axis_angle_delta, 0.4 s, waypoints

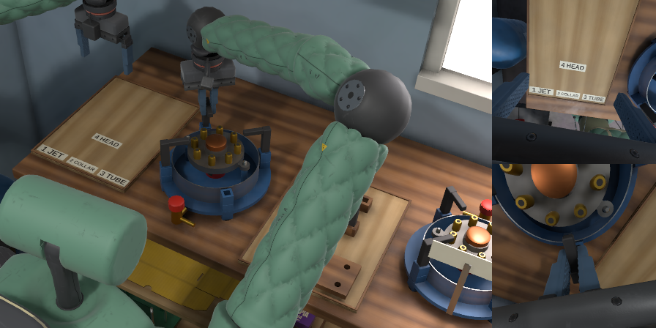R 660 101 142, 0 0 -100, -67 74 0, 11. L 606 329 222, 0 0 -100, -5 -100 0, 110. Camera -453 -546 1188, 65 32 -69, 47 -88 4

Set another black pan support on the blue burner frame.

right position: 0.0 0.0 -0.9; rotation: 0.72 -0.67 -0.20 0.1; gripper: 0.0
left position: 0.0 0.0 0.0
